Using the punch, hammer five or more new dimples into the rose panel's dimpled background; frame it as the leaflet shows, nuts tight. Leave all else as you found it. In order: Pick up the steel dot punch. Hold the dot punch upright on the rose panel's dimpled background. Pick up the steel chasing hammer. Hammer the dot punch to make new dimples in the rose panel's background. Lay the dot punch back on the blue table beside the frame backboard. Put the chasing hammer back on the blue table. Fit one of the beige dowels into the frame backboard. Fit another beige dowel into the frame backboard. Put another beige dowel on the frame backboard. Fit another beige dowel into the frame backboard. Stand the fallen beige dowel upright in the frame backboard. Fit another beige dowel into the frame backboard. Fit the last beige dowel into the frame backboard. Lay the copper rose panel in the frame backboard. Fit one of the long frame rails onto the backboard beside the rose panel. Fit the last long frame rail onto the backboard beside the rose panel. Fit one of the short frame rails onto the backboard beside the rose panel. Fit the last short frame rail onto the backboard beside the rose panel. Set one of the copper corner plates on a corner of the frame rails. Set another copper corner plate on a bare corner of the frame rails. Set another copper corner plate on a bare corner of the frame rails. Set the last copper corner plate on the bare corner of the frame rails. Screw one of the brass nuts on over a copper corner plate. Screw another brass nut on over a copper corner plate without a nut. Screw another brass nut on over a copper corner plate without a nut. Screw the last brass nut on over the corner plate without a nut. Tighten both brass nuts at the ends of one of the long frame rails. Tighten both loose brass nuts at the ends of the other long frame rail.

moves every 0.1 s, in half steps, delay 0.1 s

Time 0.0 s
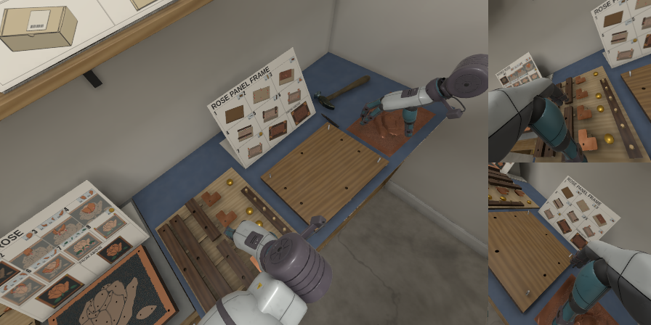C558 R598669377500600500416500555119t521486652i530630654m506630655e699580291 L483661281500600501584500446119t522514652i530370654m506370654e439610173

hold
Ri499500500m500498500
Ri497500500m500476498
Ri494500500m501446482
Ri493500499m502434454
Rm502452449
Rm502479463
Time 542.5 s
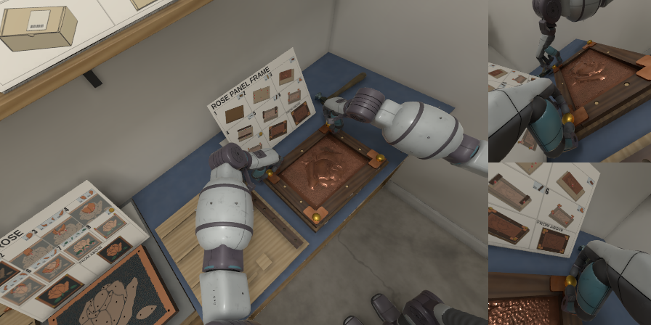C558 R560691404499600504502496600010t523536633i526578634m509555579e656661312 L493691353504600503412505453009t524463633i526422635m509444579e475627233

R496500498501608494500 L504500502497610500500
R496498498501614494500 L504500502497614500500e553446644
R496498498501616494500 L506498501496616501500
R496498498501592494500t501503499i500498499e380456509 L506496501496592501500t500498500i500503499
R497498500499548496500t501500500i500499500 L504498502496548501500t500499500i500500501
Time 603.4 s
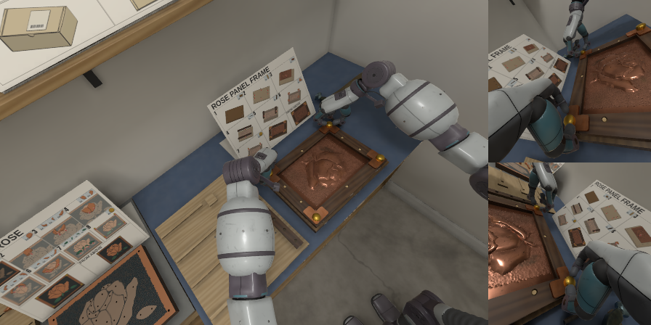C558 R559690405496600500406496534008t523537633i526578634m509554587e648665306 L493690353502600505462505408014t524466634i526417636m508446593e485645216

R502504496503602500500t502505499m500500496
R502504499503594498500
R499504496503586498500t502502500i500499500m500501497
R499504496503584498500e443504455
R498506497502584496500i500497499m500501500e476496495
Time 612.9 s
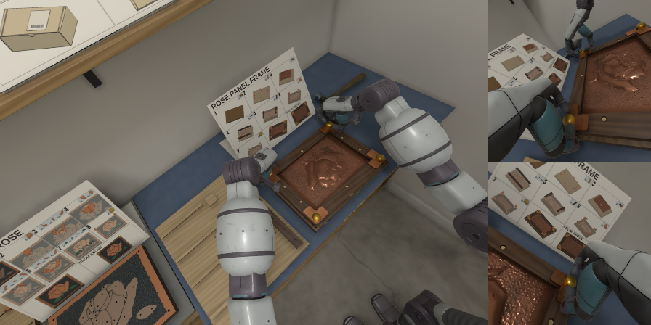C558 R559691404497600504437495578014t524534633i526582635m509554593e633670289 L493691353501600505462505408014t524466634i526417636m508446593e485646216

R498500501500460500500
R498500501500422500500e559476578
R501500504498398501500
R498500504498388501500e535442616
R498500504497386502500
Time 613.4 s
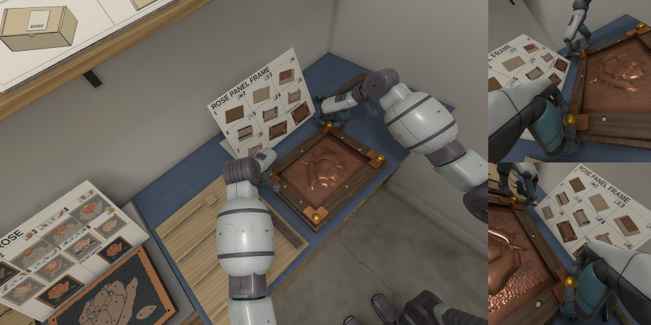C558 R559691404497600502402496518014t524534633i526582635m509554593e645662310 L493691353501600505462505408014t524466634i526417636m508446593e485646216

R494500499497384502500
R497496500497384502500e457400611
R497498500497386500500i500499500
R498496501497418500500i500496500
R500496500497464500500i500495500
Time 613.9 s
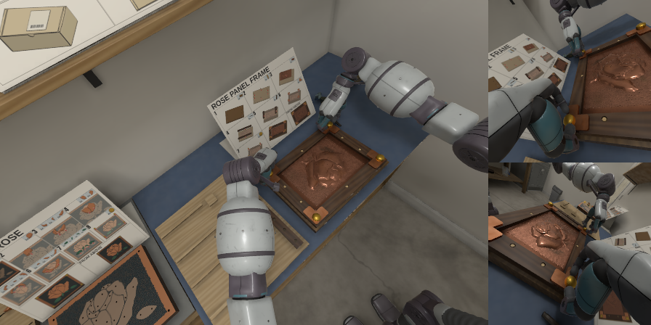C558 R558691404496600497431496428013t524534633i526581635m509554593e635639335 L493691353501600505462505408014t524466634i526417636m508446593e485645216

R502500499497526500500t500502500i500499500
R503498500499580498500t500504499i500499499m500500498
R508500501499610498500t501507498i501497498m500499496
R506498501501616502500i501495498e546602390
R503498500501616502500t501506498i501495498m500500496
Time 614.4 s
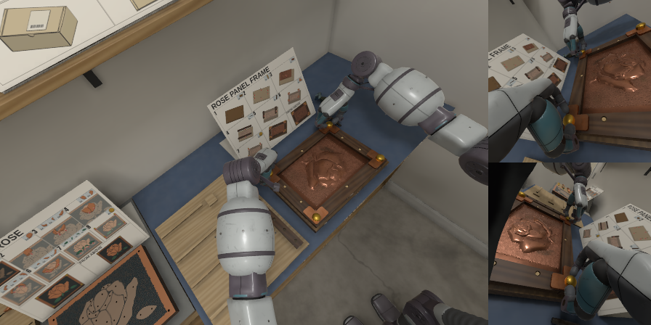C558 R559691404496600499401496487009t524537633i527579635m509553589e644655319 L493691353502600505462505408014t524466634i526417636m508446593e485646216

R502500499501616502500m500500496e500578378
R502500499503612500500m500500496
R503502498504606499500m500500496e450548388
R503502498504600499500m500500496
R501504494503592498500e445520424
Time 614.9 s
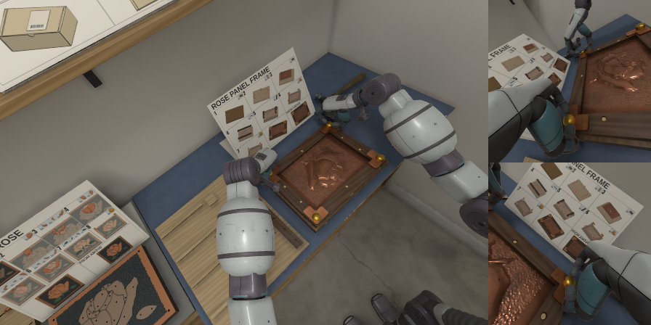C558 R560691405496600502436496577008t523537632i527578634m509554583e635670291 L493691353502600505462505408014t524466634i526417636m508446593e485645216

R498506494502584496500t502503499i500498500m500501498e469510461
R499506496503582498500e490502490
R500506497502582499500e489494508
R502506499500584497500t501502500m500501501e477486519
R498506497500588497500m500500502e465478533
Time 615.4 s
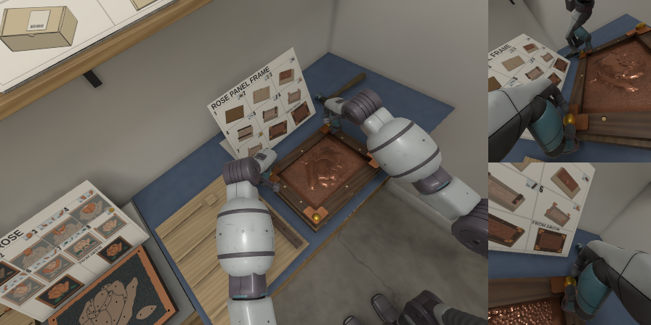C558 R560691404499600504508496600008t524538632i526578634m509555581e629669289 L493691353501600505462505408014t524466634i526417636m508446593e485645216

R498504497500592497500e457468549
R498504497500598497500e456454569
R498504497499602496500e446442579
R498500497499592496500t501501500i500498500e442438573
R499500498498556497500t500501500i500499500e465458548
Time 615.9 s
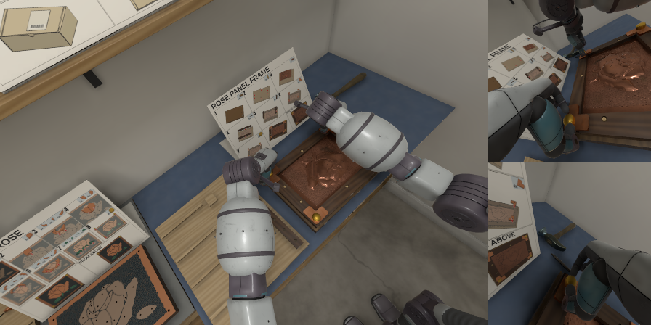C558 R560691403504600504582495557010t523537633i526579635m509554583e617658305 L493691353501600505462505408014t524466634i526417636m508446593e485646216

R498498501499506498500t500500499i500500499
R501500502499446498500t500500499i500500499e574524506
R504500502500402500500t500499500i500500499
R504500502500386503500t500498500i500500499
R501500502500384503500i500501500e654520514
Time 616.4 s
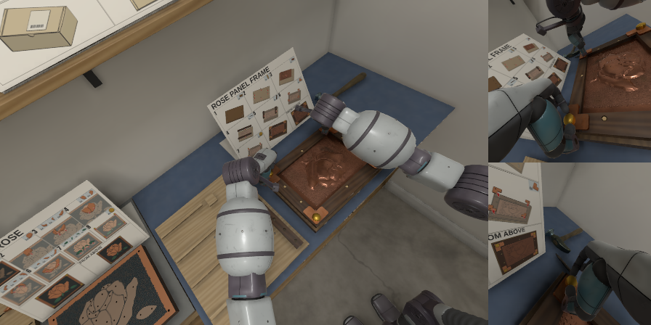C558 R560691404503600504543495590012t523535632i526581634m509555583e637662308 L493691353502600505462505408014t524466634i526417636m508446593e485646216

R500500503500384503500i500501500
R500500503500386503500
R500498503499390506500m500500501
R498498501498394507500m500500502e610446559
R500498503496404505500t501500501i500501501m500500506
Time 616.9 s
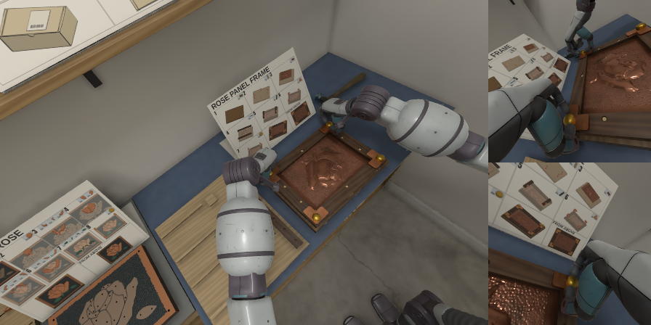C558 R559692404500600505443496582013t523534632i526582634m509554584e671656319 L493691353502600505462505408014t524466634i526417636m508446593e485646216

R501496504496414505500t501499501m500500506
R500500503496418505500m500500506
R498498504498420504500m500500504
R498498504498420504500
R498498504497420502500e461466541
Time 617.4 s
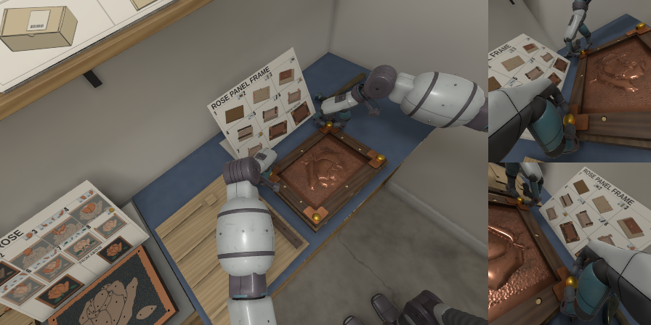C558 R559691404497600502402496519014t524534633i526582635m509554592e677641334 L493691353501600505462505408014t524466634i526417636m508446593e485645216

R498498504497416502500m500500501
R496498501497412502500
R496496501497408500500
R494498499499400498500
R494496499499418498500t500503500i500497500
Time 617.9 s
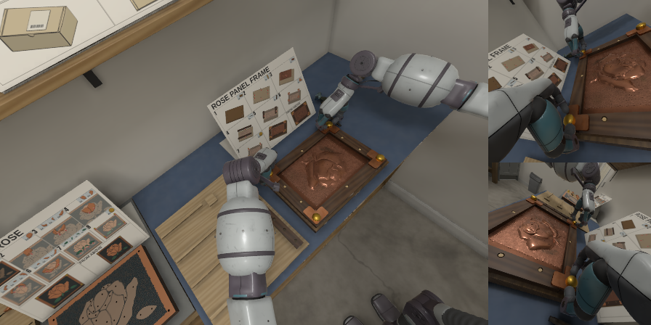C558 R559691404496600498421495439014t524534633i526582635m509554593e655630345 L493691353501600505462505408014t524466634i526417636m508446593e485646216

R496496498499458498500t500500501i500495500
R500498500499510498500i500495500
R503498500499562498500t500501499i500500499
R506500501499592498500t500504498i500499498m500500497
R506498501500596500500t501507498i501497498m500499496
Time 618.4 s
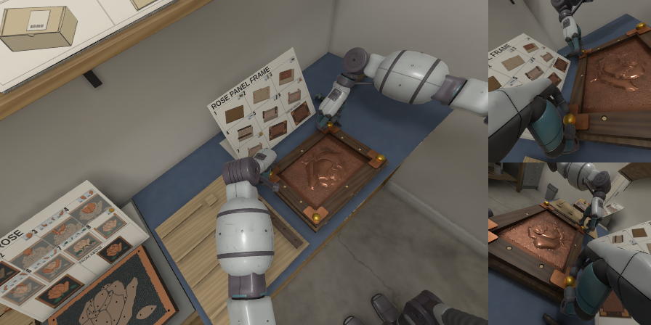C558 R559691404497600498410497457012t524535633i526579634m509554592e661633343 L493691353502600505462505408014t524466634i526417636m508446593e485646216

R501496502501590502500
R500498500501586504500t501505499i501495499m500500496e572544450
R502502499501584504500m500500496
R502502499501582502500m500500496
R502502499503580500500t501506498i500495499m500500496e513546451
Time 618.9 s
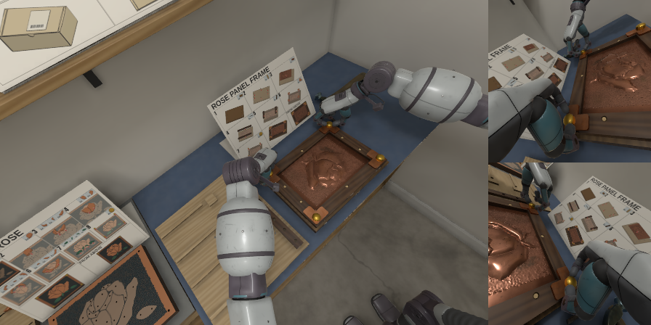C558 R559691404496600501406496535008t524537633i527578635m509554585e678644331 L493691353502600505462505408014t524466634i526417636m508446593e485646215

R500504497503580500500m500500496
R500504497502584499500
R502504499502592499500t502505499i501495498m500501497
R502504499502600499500
R500504497502608496500
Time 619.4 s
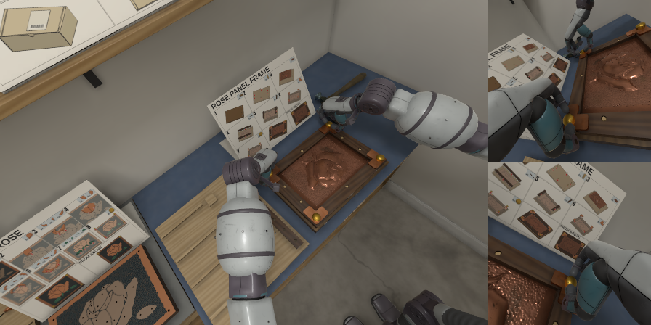C558 R559691404497600503461496592009t523538633i527579635m509555580e667658316 L493691353502600505462505408014t524466634i526417636m508446593e485646215

R502504496502614496500m500501498
R499504496502616496500e357514463
R498506497501618494500
R496504498501618494500e344472493
R495504496501616494500t503505499
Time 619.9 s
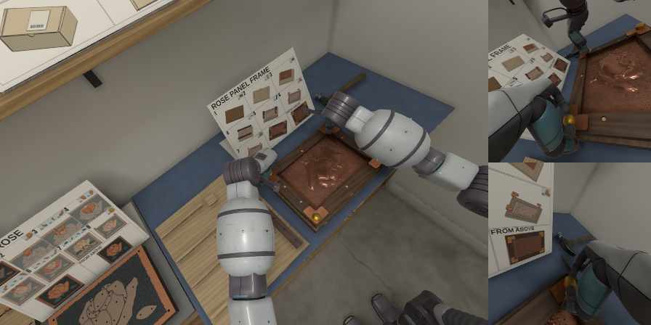C558 R560690403501600503562497578009t522537633i527577634m509556578e630661307 L493691353501600505462505408014t524466634i526417636m508446593e485645216

R495504496500584493500t501502500i500498500
R496502498500538493500t499500500i500501500
R500504500501476494500t500499500
R503504500502420499500t500498500e601540496
R503504500500390500500t500498500i500501500
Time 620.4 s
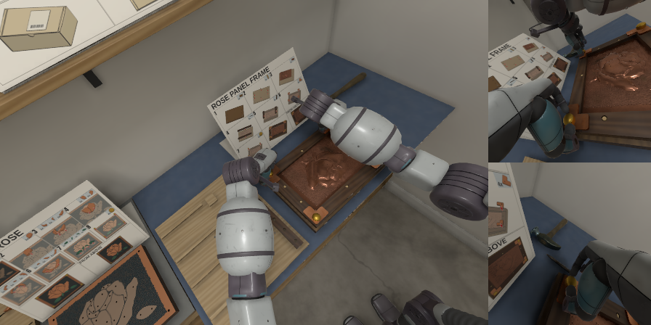C558 R560691403504600504569494572011t522536633i526579635m509556578e626659307 L493691353502600505462505408014t524466634i526417636m508446593e485646216

R501500502500384500500t500497500i500501500e653528509
R500500503500384503500i500501500
R500500503498384504500t500499500
R500498503499386506500e635472542
R500498503499392506500
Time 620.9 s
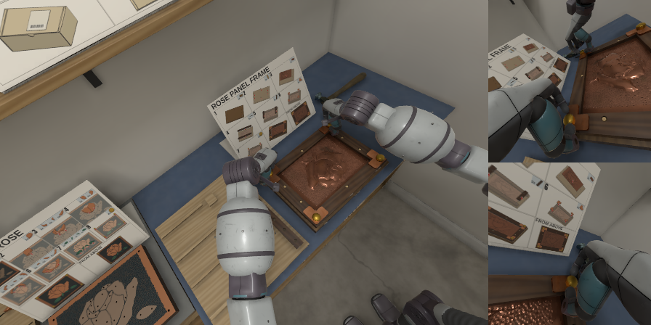C558 R559691404501600505470495595015t522533633i526581635m509556578e663660314 L492691353502600505462505408014t524466634i526417636m508446593e485646216

R501498502499418506500t501500500i500501500m500499505
R501498502499460506500m500498509
R500500500i499501500m500499511
Rt501500500
Rm500501505
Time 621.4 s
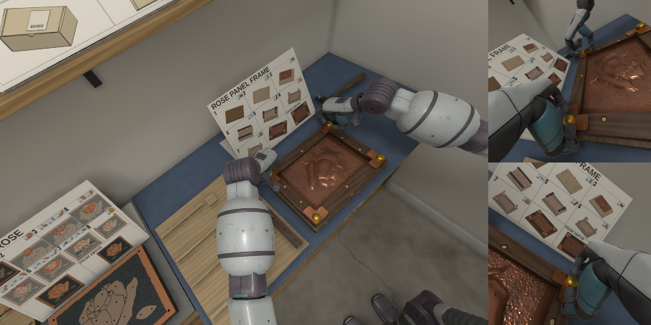C558 R559691404497600505437495578014t523533633i526582635m509554589e674654320 L493691353502600505462505408014t524466634i526417636m508446593e485646216

R501500502498500501500
Rm500500502
Re484514485
R497500500e466532463
Re454538454
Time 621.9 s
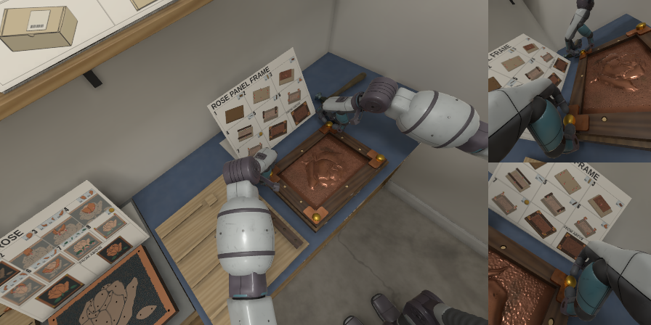C558 R559691405497600504437495578014t524533633i526582635m509554592e670657317 L493691353501600505462505408014t524466634i526417636m508446593e485645216

Re451536454
Re449534453
R503502500e446532453
R501500502e444528454
Re441522454
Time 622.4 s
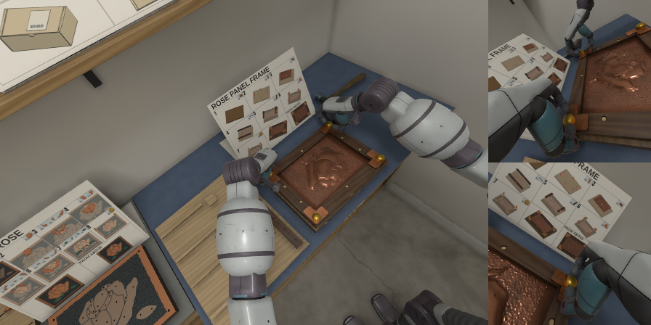C558 R559691405496600503437495578014t524533633i526582635m509554592e656666304 L493691353502600505462505408014t524466634i526417636m508446593e485646216

Re440518455
R500500500e437516454
Re434514457
Re432510458
R500500500e434504461
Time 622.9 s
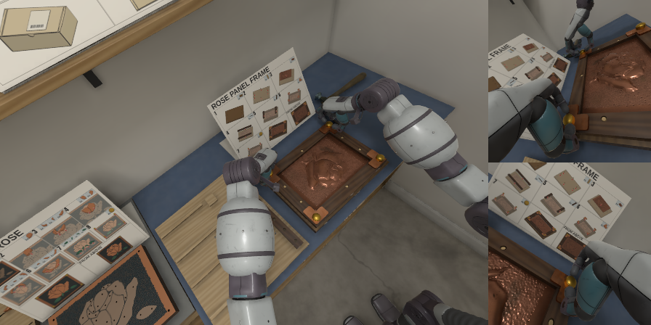C558 R559691404496600503437495577014t524533633i526582635m509554592e639670292 L493691353502600505462505408014t524466634i526417636m508446593e485646216

Re456500473
hold
hold
hold
hold
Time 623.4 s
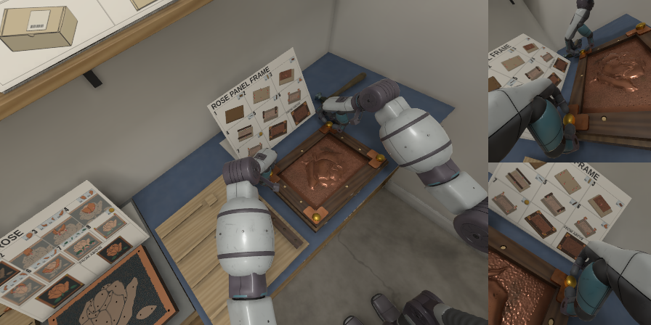C558 R559691404497600503437495577014t524533633i526582635m509554592e633670289 L493691353502600505462505408014t524466634i526417636m508446593e485645216

R500500500502494499500
R498500501502458499500
R497500502500418500500e560476582
R501500504498396501500
R500500503498388501500e533440617
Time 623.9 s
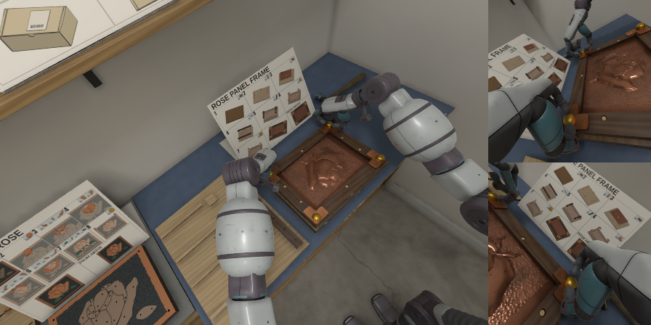C558 R559691404497600503407496537014t524533633i526582635m509554592e643666304 L493691353501600505462505408014t524466634i526417636m508446593e485646215

R497498502498384501500
R496496501496384501500
R497498500496386501500e455400612
R497498500496388501500
R500496500497422500500i500496501
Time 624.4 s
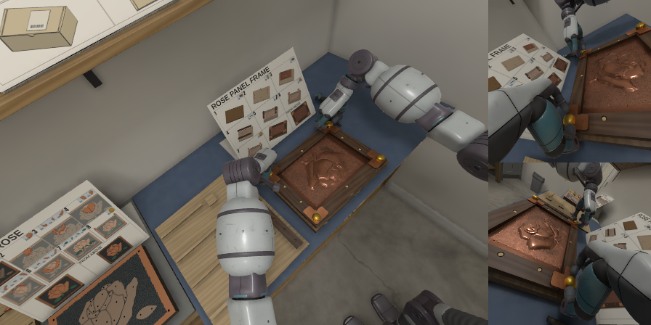C558 R558691404497600498423496436015t524533633i526582635m509554592e637642333 L493691353501600505462505408014t524466634i526417636m508446593e485646216

R501494502497468500500
R502500499497530500500i500495500
R503500500499586498500t500502500i500499499
R508500501500612500500t501505499i501497498m500500497e560606402
R506498501501616502500t501508498i501495497m500499496
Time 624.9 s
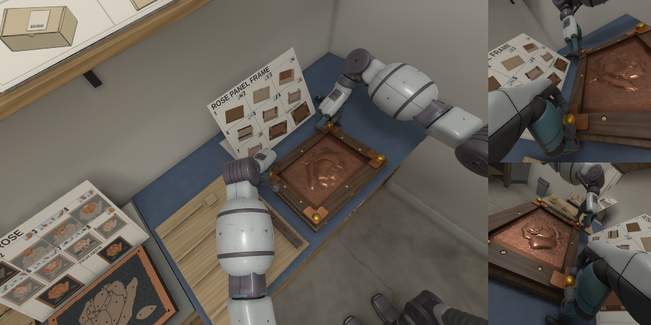C558 R558691404497600498405496469011t524535633i526579635m509554592e642651324 L493691353502600505462505408014t524466634i526417636m508446593e485646215

R504498502501616502500i501495498e524588383
R503500500503616500500i501495498m500500496
R504502499503612500500m500500496e473562381
R503502498503604500500m500500496
R503502498504598499500m500500496
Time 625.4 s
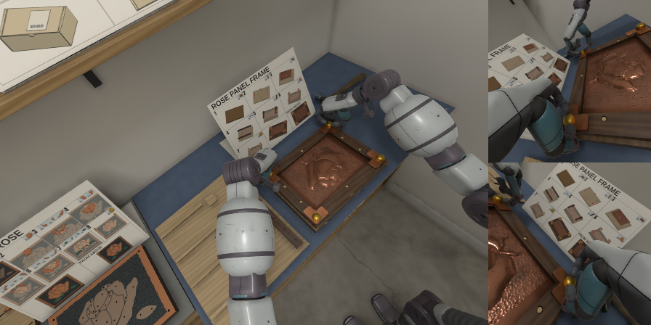C558 R559691404496600501425496566009t523537632i527578634m509554585e639669296 L493691353502600505462505408014t524466634i526417636m508446593e485645216

R502504496503590498500e446520426
R498506494503584498500t503503500i500497500m500501497e469510461
R499506496503584498500e490502490
R499506496503584498500e489494508
R500506497500584497500m500501499e477486522
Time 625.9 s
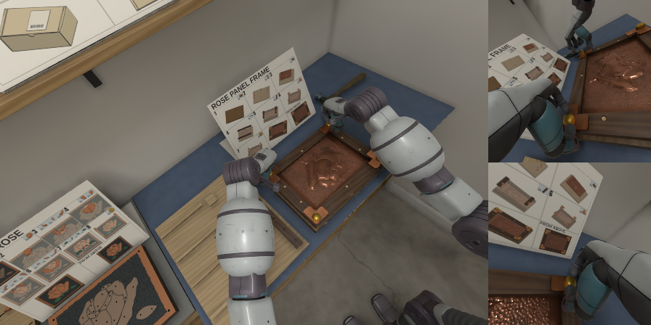C558 R559690404499600505495495600009t524537633i527578635m509555581e630670287 L493691353501600505462505408014t524466634i526417636m508446593e485646216

R500506497500588497500t501502499i500498499m500501500e466476535
R498504497500592497500i500497499m500500502e457466549
R496502495500596497500e454452569
R496504495498602497500e447440583
R498502497498590497500t500501500i500498500e452438580
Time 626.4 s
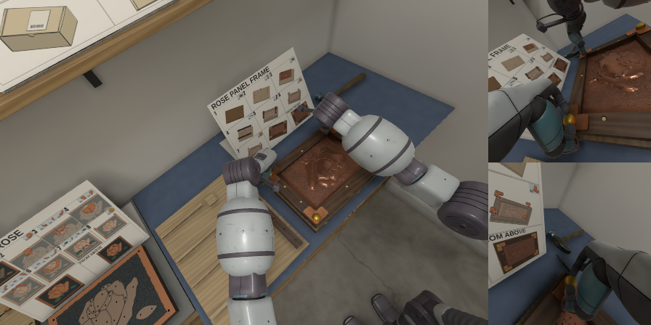C558 R560691403503600504573495568009t525537632i526579635m509555583e620660302 L493691353501600505462505408014t524466634i526417636m508446593e485645216

R499500498499552496500t500499500i500499500m500500499
R500500500500500497500i500500499
R503500500500440500500t500499500i500501500e576530499
R506500501498400501500
R504500502498384501500t500498500i500501500e651534506
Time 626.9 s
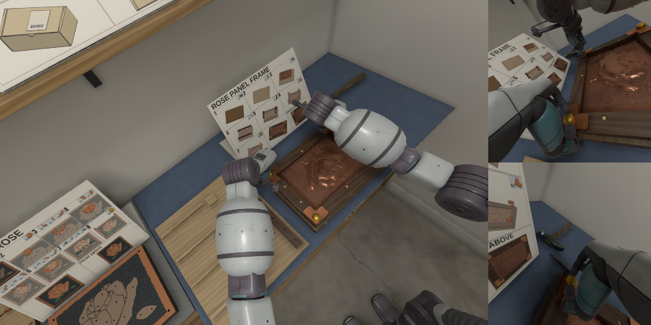C558 R560691403504600504560494580011t524536632i526580635m509555582e630661307 L492691353502600505462505408014t524466634i526417636m508446593e485646215

R501500502498382501500t500498500
R500500503500384503500i500501499e650498526
R498500501501386504500i500501500m500500502
R498498501499390506500m500500504
R500498500498394504500t500500501m500499507
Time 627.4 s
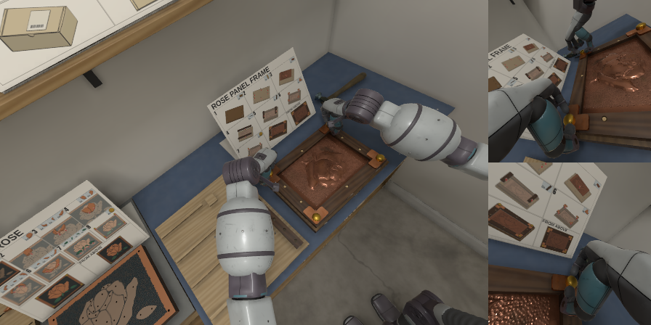C558 R559691404501600505459495591014t524534632i526582635m509555584e666659316 L493691353502600505462505408014t524466634i526417636m508446593e485645216

R501498504498402504500m500500507
R499498506496410505500m500500506
R498498504496416505500
R500498503498420504500i500501500
R500498503498420504500m500500501
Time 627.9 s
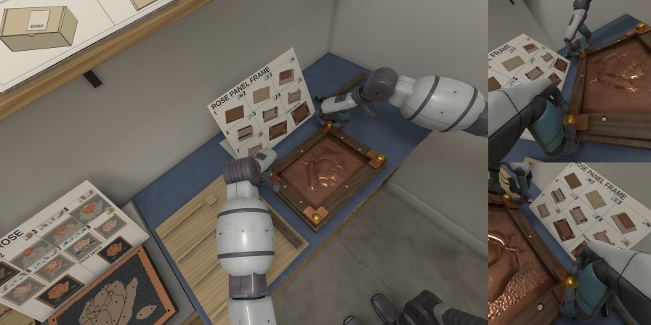C558 R559691404497600503405497531014t524534633i526582635m509554592e678643332 L493691353501600505462505408014t524466634i526417636m508446593e485645216

R498498501497418502500
R497498502497416502500e441454551
R496498501497412500500
R496498501497404500500
R494498499497400500500t500501500
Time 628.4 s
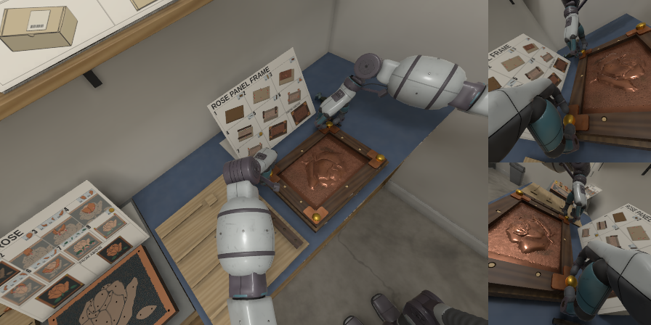C558 R559691404496600498412496452014t524534633i526583635m509554592e661631344 L493691353501600505462505408014t524466634i526417636m508446593e485645216

R494496499497426500500t500504500i500496500
R496496498499466498500t500505500
R502500499500520497500t500499500i500496501
R503498500500570497500t500500499i500501500
R504500499500592500500t500502499i500499499m500500499
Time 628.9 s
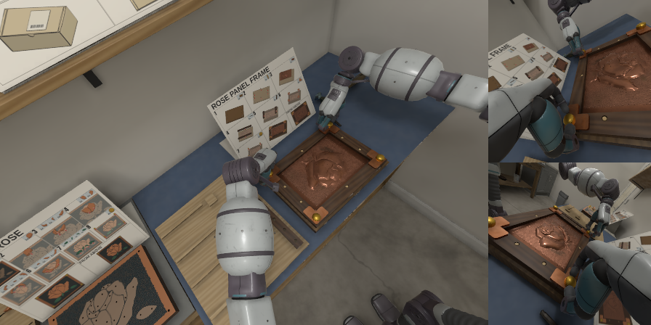C558 R558691404498600497417497444013t524534633i526579636m509554592e657629345 L493691353502600505462505408014t524466634i526417636m508446593e485646216

R503498500501592502500t501506498i501497498m500499496e610544461
R500498500502588503500t501506498i501495498e590542457
R500498500502584503500t501506498i501495498m500500496
R502498499501580504500m500500496e553540454
R502500499502578503500m500500496
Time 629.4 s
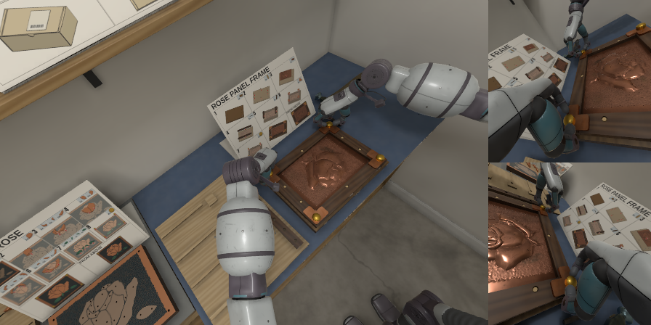C558 R559691405496600500402496521009t524537633i527578634m509554587e678640335 L493691353502600505462505408014t524466634i526417636m508446593e485645216

R500502497503578500500m500500496
R500504497503580500500i500495499m500500496
R500504497503584500500
R499504496502592499500m500500497
R502504499502600499500
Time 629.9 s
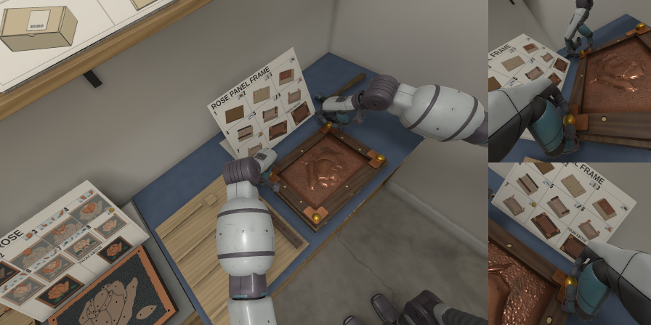C558 R559691404497600503445496583008t524537632i526578634m509554581e673653322 L493691353502600505462505408014t524466634i526417636m508446593e485646215

R500504497503608498500m500501498
R500504497502614496500
R498504497502616496500e354518463
R496504495504616495500t501503500i500497499m500501500
R495504496502616493500
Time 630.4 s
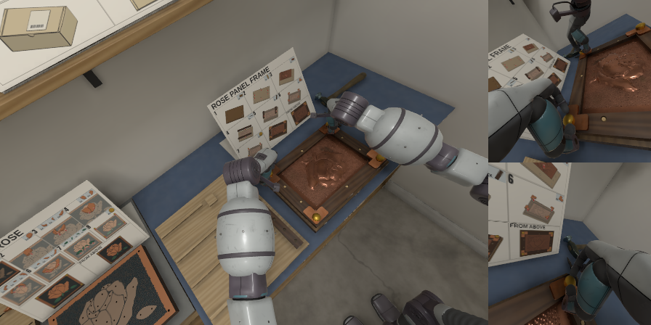C558 R560690404500600504544496590009t522537632i526578634m509555579e640662309 L493691353501600505462505408014t524466634i526417636m508446593e485646216

R495504496501616494500e347456501
R495504496501584494500t501502500i500499500
R496502498501536494500t500499500i500500501m500499500
R502504499499476496500i500500499
R503504500499420498500t500498500i500500499
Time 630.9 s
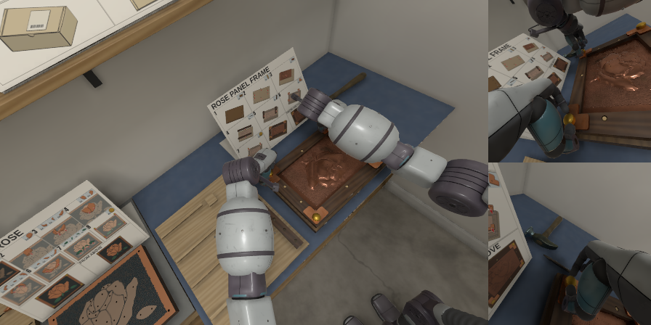C558 R559690403504600503581494558010t523536632i526579635m509555580e621656309 L493691353502600505462505408014t524466634i526417636m508446593e485645216

R504502502500390500500i500501500e643542502
R502498503501384502500t500498500i500501500
R501500502500384503500e654506521
R498500501500384503500
R498498501500386503500
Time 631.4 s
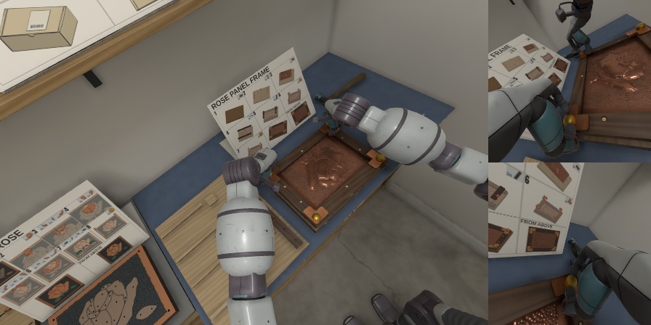C558 R560691404502600505491495599013t523534632i526581634m509555580e658660314 L493690353501600505462505408014t524466634i526417636m508446593e485646216

R498500501498390504500
R500496503498418507500
R502496503498460507500
Ri499501500m500500504e519490509
R499500498500498503500t501500501i500501501m500500507
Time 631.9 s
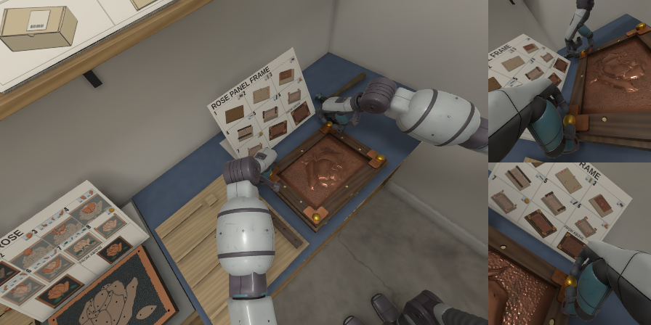C558 R560691404498600504437496578013t523534632i526581634m509554580e675653322 L493691353502600505462505408014t524466634i526417636m508446593e485646216

Ri500501501m500500507
Rm500500506
Rm500500505e492510489
Rm500500504e474526472
Rm500500503e463536460
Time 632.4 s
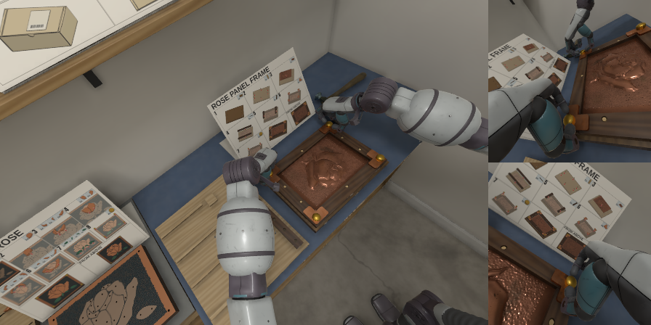C558 R559691404497600504437495578014t524534633i526582635m509554590e673655320 L493691353501600505462505408014t524466634i526417636m508446593e485645216

R500500500m500500502e457538455
Ri500501500e454536454
Re450534455
Re447530455
Re444528454
